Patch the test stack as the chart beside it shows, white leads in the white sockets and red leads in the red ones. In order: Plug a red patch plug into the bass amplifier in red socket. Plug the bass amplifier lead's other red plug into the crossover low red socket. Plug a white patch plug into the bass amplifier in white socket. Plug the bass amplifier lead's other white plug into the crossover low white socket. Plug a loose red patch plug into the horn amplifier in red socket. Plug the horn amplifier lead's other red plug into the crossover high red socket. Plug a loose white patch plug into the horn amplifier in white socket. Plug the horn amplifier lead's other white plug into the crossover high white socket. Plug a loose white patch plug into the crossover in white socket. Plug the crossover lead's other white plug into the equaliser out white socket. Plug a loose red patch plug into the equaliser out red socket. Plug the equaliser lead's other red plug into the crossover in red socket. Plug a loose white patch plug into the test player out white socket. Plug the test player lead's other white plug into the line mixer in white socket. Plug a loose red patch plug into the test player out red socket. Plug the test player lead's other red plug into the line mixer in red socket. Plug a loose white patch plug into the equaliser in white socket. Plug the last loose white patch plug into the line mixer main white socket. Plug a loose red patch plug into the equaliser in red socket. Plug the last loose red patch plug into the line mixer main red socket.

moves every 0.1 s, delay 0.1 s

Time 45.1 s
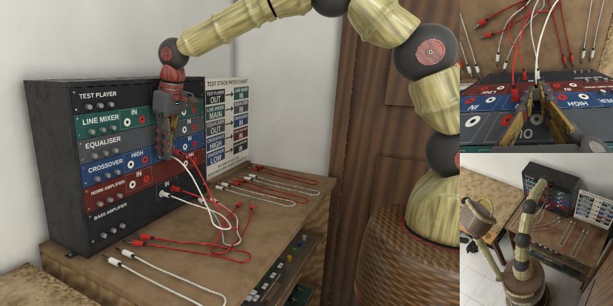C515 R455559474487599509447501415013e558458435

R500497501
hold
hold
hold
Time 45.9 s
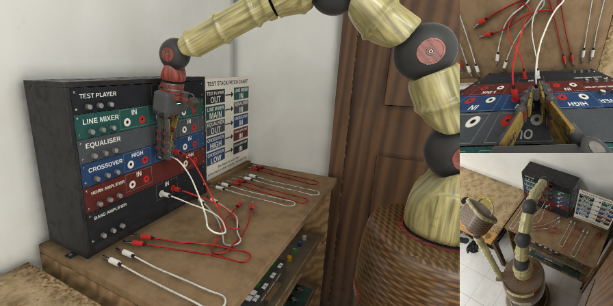C515 R455559474486599510447501415012e559457434

hold
hold
hold
R501497500
R501498499500500502512
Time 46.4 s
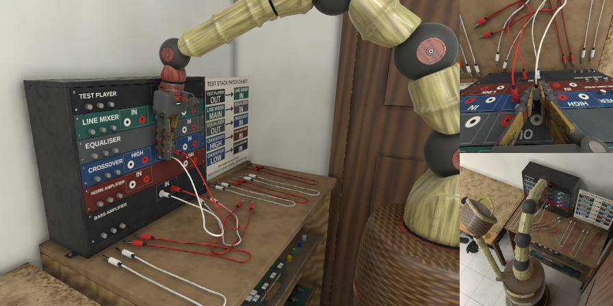C515 R455559474486598510447501415012e559457434

hold
R502498499
hold
R502498500501500500500
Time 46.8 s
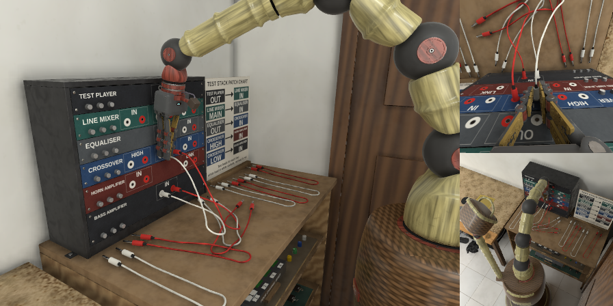C515 R455559474484598509447500415015e560456434

R501498500
R502497499
R507490497
R512481492
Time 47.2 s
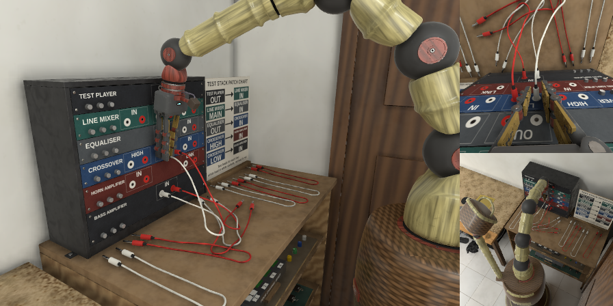C515 R455559474485598510447501415025e560456434

R513476477500497500500
R510482463500493500500
R496503453500490500500
R481525453500488500500
